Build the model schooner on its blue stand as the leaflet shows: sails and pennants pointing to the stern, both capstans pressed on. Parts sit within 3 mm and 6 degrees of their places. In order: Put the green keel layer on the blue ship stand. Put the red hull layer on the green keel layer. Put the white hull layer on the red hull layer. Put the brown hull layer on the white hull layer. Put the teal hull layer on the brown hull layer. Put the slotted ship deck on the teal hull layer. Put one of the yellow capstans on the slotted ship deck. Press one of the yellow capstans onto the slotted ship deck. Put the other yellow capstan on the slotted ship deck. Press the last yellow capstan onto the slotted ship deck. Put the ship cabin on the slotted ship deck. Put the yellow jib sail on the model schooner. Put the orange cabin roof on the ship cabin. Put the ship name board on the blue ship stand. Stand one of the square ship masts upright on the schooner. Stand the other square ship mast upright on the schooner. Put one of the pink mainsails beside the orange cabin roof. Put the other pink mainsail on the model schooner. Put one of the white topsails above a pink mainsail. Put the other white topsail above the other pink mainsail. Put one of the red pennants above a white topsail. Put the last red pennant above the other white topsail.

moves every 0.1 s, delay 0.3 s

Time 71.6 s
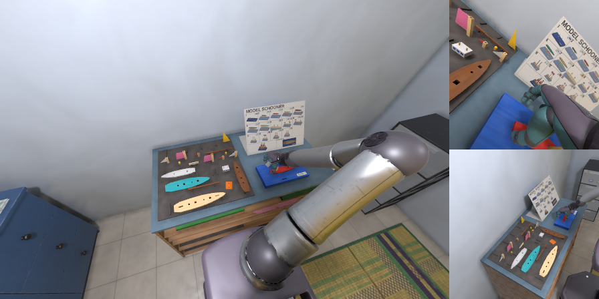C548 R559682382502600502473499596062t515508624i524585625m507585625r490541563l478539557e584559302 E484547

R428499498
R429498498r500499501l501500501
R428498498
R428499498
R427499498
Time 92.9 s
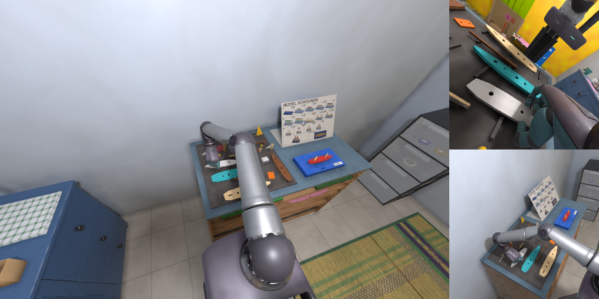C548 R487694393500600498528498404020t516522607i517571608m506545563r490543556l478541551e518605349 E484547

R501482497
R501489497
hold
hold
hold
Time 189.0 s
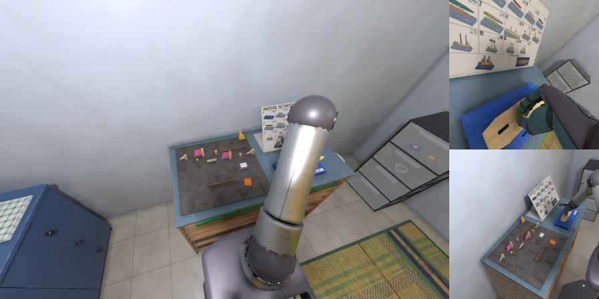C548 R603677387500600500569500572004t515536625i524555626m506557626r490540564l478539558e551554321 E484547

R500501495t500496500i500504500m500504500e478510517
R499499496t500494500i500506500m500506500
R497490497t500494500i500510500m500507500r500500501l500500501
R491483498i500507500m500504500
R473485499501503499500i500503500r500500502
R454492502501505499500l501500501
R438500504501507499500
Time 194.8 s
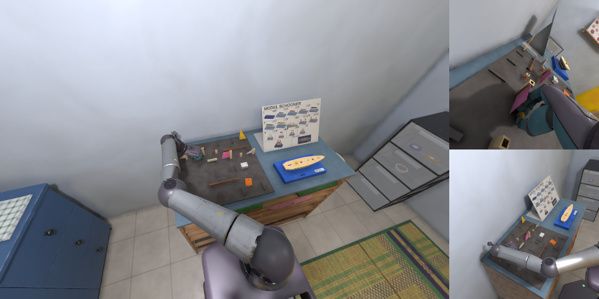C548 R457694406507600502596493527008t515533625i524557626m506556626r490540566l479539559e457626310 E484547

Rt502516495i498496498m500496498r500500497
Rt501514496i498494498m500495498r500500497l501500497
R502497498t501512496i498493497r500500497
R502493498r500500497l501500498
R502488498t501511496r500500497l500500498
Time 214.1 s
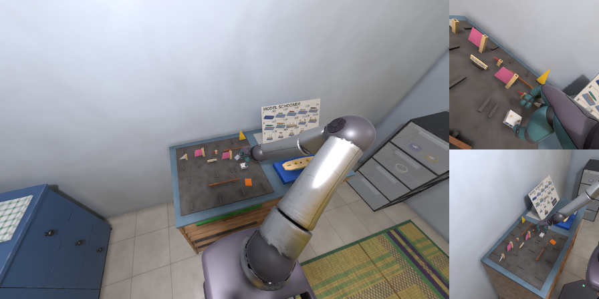C548 R530683393499600503474497597041t515519624i523574626m506575625r490540566l479539560e577565317 E484547

hold
R500503498
R500509498
R501518499
R501524498
R501526498
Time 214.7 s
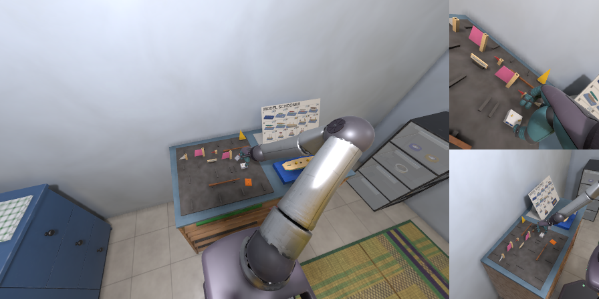C548 R530684393499600503474497596041t515519624i523574626m506575625r490540566l479539560e577566317 E484547

R500522498
R500517498
hold
R500506498
hold
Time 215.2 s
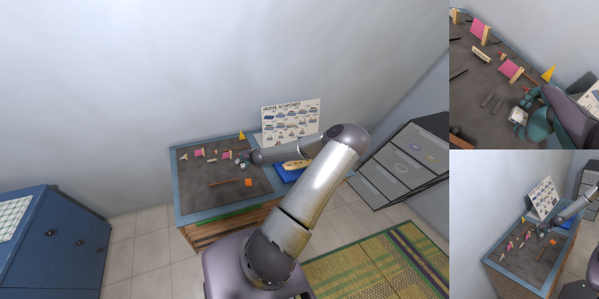C548 R530692393499600503474497596041t515519624i523574626m506575625r490540566l479539560e582575320 E484547

hold
hold
hold
hold
hold
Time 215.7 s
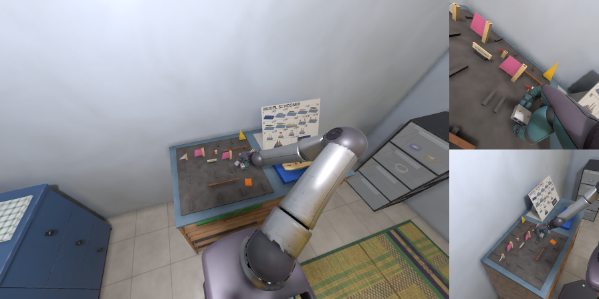C548 R530694393499600503474497596041t515519624i523574626m506575625r490540566l479539560e583576321 E484547

R501500499
hold
hold
R500501498
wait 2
Rt500506500i500495500m500495500
hold
Ri500495500m500495500
Rt500504500i500494500m500495500
Rt500504500m500495500
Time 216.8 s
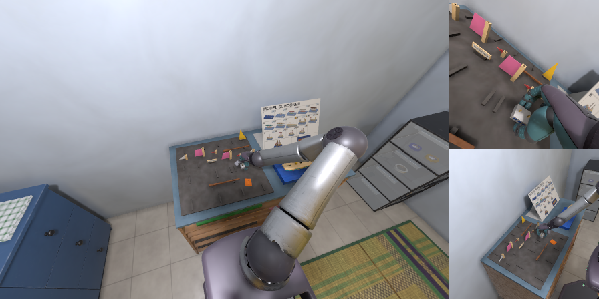C548 R530694393499600503474497596033t515523624i523571626m506571625r490540566l479539560e583576321 E484547

Rt500499500i500499500m500499500
Rt500506499i500497499m500498499r500500499l500500499
Rt501513497i499494498m500495498r500500497l500500497
Rt501518495i499492498m500493497
Rm500493497r500500497l501500497
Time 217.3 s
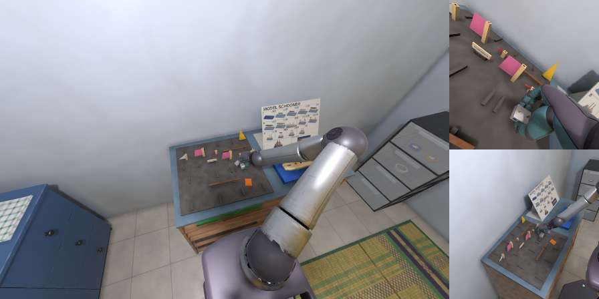C548 R530694393499600503474497596028t515524625i524567626m506568626r490540566l479539559e583576321 E484547

R500499498t501517495i499491497m500491497r500500497l501501498
R500496498r500500497l501501498
R500491498r500500497l500500498e490494505
R500487498i499491498r500500497l500500498e487489504
R504483498
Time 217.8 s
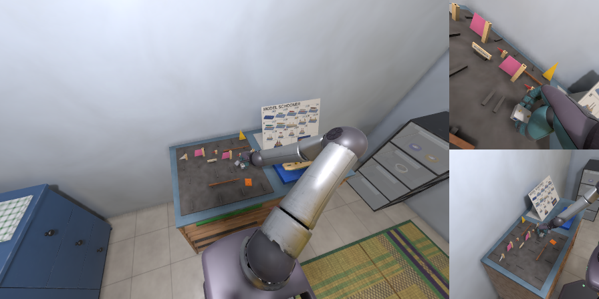C548 R530693393499600503474497596025t515527624i524566625m507567625r490540561l479540555e582576321 E484547

R510481497t502517495r500501498l500501498
R524481495
R540481492
R555481490r499501499l500501499
R564481489
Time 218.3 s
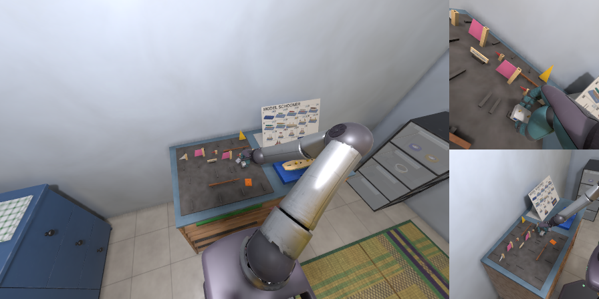C548 R532688393499600503474497596025t515527624i524566625m507567625r491540558l479540552e581571318 E484547

R567481488
R568481488r500501499
R568480488500499500500
R568481488e493487489
R569481488
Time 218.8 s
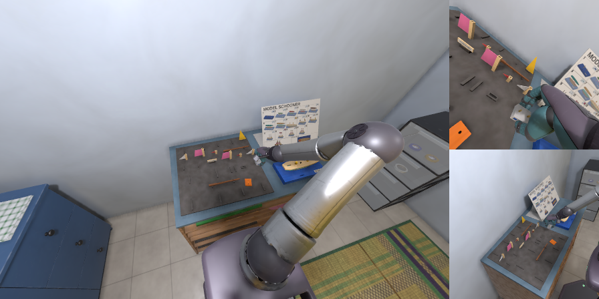C548 R556679389499600503474497596025t515527624i524566625m507567625r490542557l478542551e583560304 E484547

R568480488
R563486489
R554496490
R539507492
R523514494
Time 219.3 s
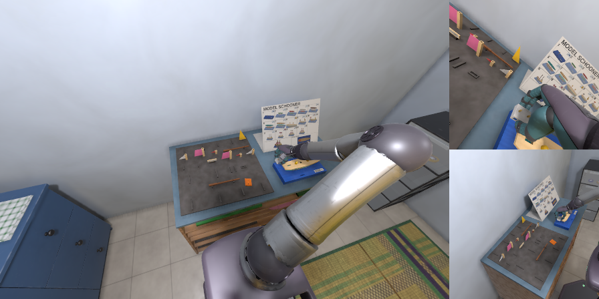C548 R583671386499600503473497596025t515527624i524566625m507567625r490542556l478542551e583555297 E484547

R510515496
hold
hold
hold
hold
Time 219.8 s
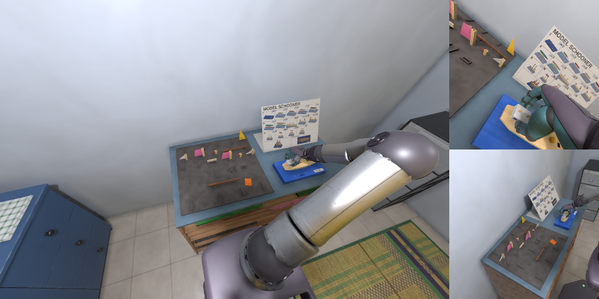C548 R593675384499600503473497596025t515527624i524566625m507567625r490542556l478542551e587559296 E484547

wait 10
R499501498
R499502498
R499504498499500500500
R499505498
R499505499
R499505499
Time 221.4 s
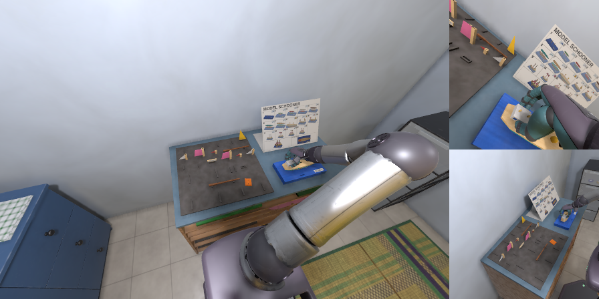C548 R593676384499600503473497596025t515527624i524566625m507567625r490542556l478542551e588560296 E484547

hold
Rt503517495r500501499
R499501498
hold
hold
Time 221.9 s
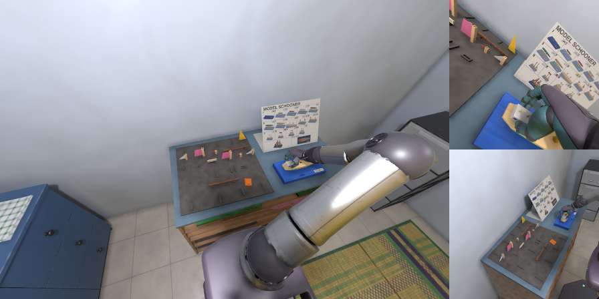C548 R593677384499600502473498596025t516527624i524566625m507567625r490542556l478542551e588561297 E484547

R499503498
R499504497501500501500
hold
R499503497
R499502498
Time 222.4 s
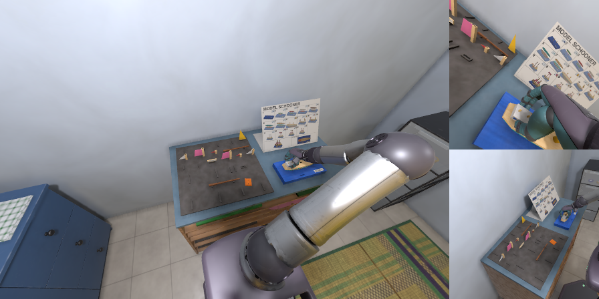C548 R593678384499600502473498596025t516527624i524566625m507566625r490543556l478542551e589561297 E484547

hold
hold
hold
R499500498t501508498i499495499m500496499
Rt501500500i500499500m500499500
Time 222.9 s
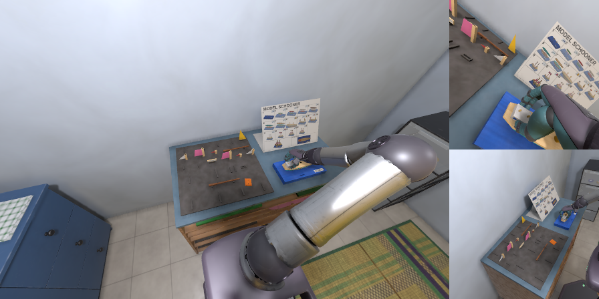C548 R593678384498600503473497596025t516527624i524566625m507567625r490543556l478542551e590562297 E484547

R499498498t500498500i500502500m500502500
R499497498t500496500i500504500m500504500
R499492498t500493500i500509500m500509500r500499502l500499501
R500489498r500497503l500498504
R500487499t499496500r500498506l500499503
R500488499i500501500m500501500r500499504l501499505
R500491499
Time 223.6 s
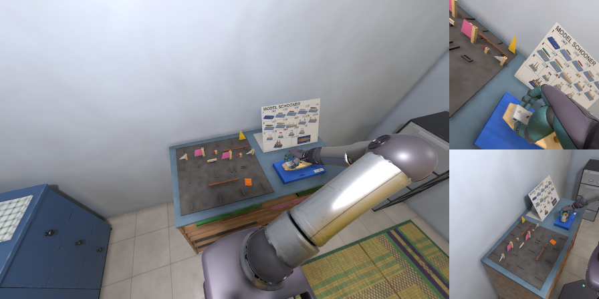C548 R592677384498600503473497596038t516520624i524573626m507573625r490542557l478541552e588561296 E484547

Rr500500502l501499504
Rr500500502l500500502
Rr500500502l500500502
Rr500500502
Rr500500502
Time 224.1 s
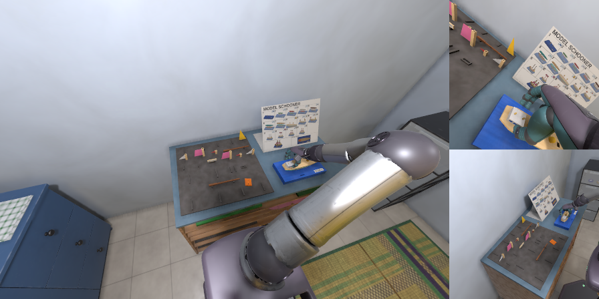C548 R593673384498600503473497596043t515518624i524576626m507576626r490540563l479539558e587558296 E484547

R499499498t500506500i500493500m500494500r500500502
R498490499t500512500i500487500m500488500
R496482501i500488500m500487500
R485479514t500508500m500494499
R472482528t500503500m500497499
R461487541501500500500t499500500
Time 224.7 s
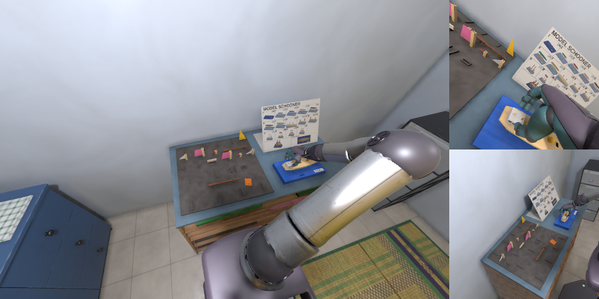C548 R592670384498600503473497596023t515527624i524565626m507565626r490540566l479539559e585557295 E484547

R455491547t500502499i499497499m499497500r500500499
R453493549t500501500i500500499m500499500r499500500
R451494549502500500500t501505499i500497499m500499499e464508547
R452495549t501510498i500495499m500497499r500500497l500500497e462510547
R452495550t501513496i499493498m499495498l501500497
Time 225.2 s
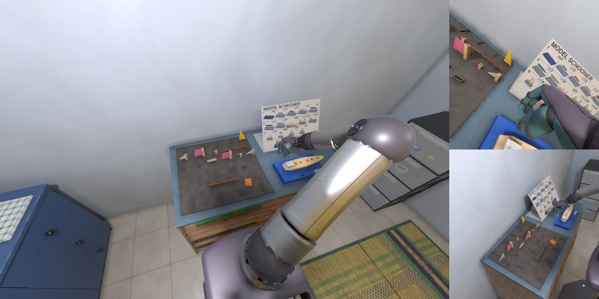C548 R579665399498600503473496596015t515531624i523561625m506561625r490540566l479539559e576555305 E484547

R451495550502501500500t499497501i500503501m500501501r500500501l500500501
R451495550r500500502l500500502
R451494550t499491503r500500502
R452494550502500500500m500502501r500500501
R452495550
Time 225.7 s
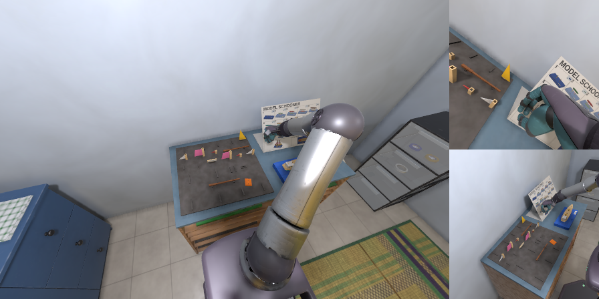C548 R560663419498600505474495596010t515535623i523560625m506560625r490540565l479539559e562557319 E484547

R452495549502500500500
R452495549
R453496547502501500500
R460503541
R469511531
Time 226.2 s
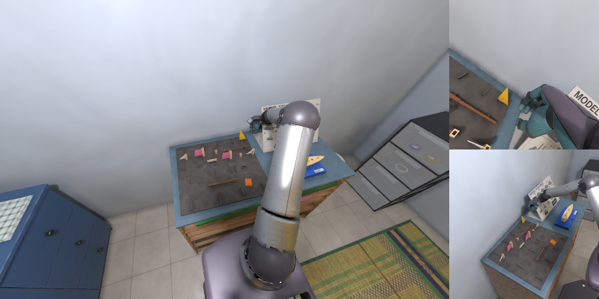C548 R542661440498600506474493596015t515531625i524562625m506562625r490540566l478539559e546564332 E484547

R481516518
R491517508
R497513501
R500509499
R501506498
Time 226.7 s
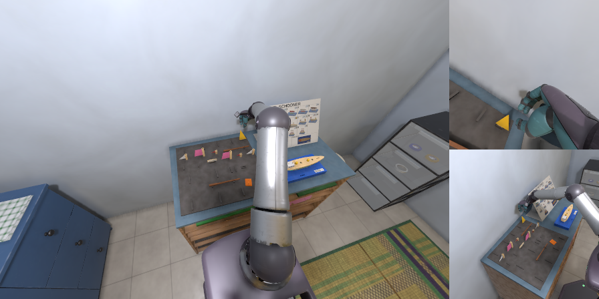C548 R530664452498600507474492596015t515532625i524562625m506562625r490540566l478539559e537574340 E484547

R501505498
hold
hold
hold
hold
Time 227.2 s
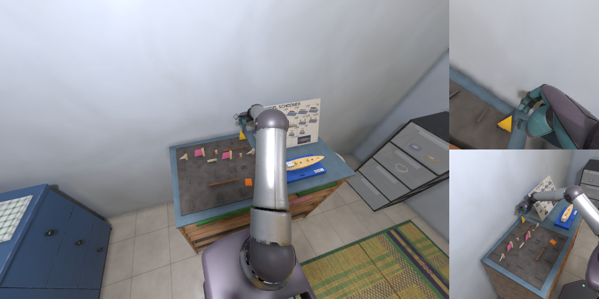C548 R530667452498600508474492596015t515531625i524562625m506562625r490540566l478539559e537576341 E484547

hold
hold
R502500497
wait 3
R501500498
hold
hold
R501508498
R501516498
R501524498500501500500
R501528498
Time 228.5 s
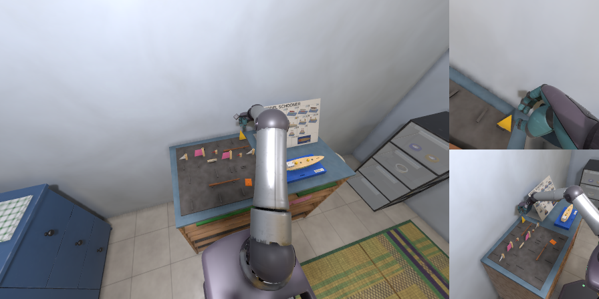C548 R530667452498600508474492596015t515531625i524562625m506562625r490540566l478539559e537576341 E484547

R501530497
R501530497
R501530497
R501530497
R501529497
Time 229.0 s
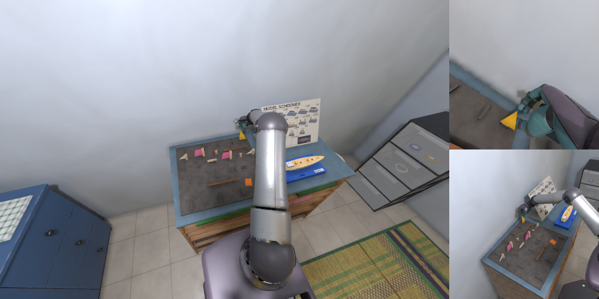C548 R530676452498600507475492597015t515531625i524562625m506562625r490540566l478539559e538582343 E484547

R501526498
R501521498
R501515498
R501509497
hold
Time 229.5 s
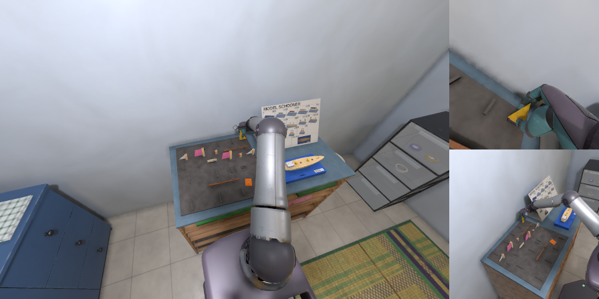C548 R530687452498600508475492597015t515531625i524562625m506562625r490540566l478539559e540589346 E484547

hold
hold
hold
Rt500506500i500495500m500495500
hold
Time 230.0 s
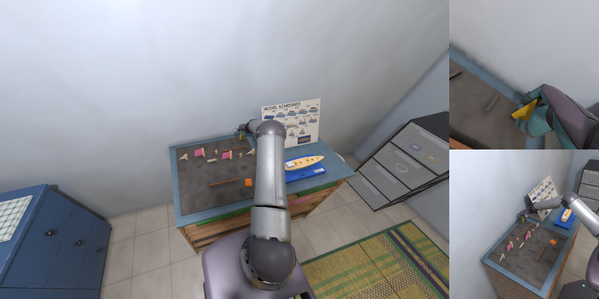C548 R530690452498600508475492597015t515531625i524562625m506562625r490540566l478539559e541590346 E484547

Rt500506500i500494500m500494500
Rt500505500i500494500m500494500
Rt500505500i500494500m500494500
Rm500497500
R501499498t501506497i499497498m500498498r500500499
R501496498t501512495i498496497m500496496r500500497l501500498
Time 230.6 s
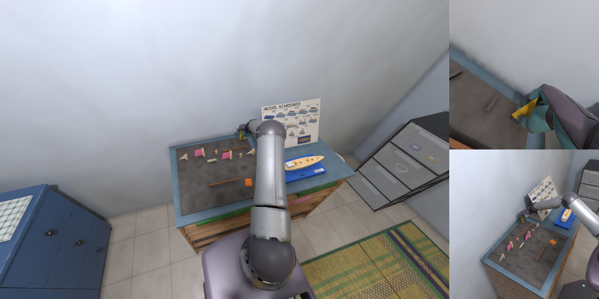C548 R530690452498600508475492597000t515539625i524554626m506554626r490540566l478539559e541590346 E484547

R501491498t502515494i498494497m499494496
R501486497r500500497l501500497
R503482494t502513495r500500497
R507480488l501500498
R517480478r500500497l500500498
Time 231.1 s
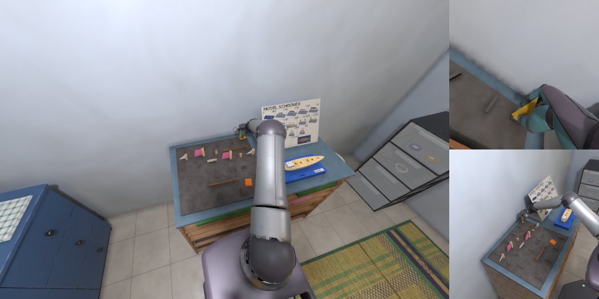C548 R530688452498600508475492597000t515541624i523553625m506554625r490540563l479539557e540589346 E484547

R528479465e520475486
R539479454r500501497l500500498e532470479
R545479448500499500500e539470474
R549480446r500501498l500501498e542473471
R552481447e542478469
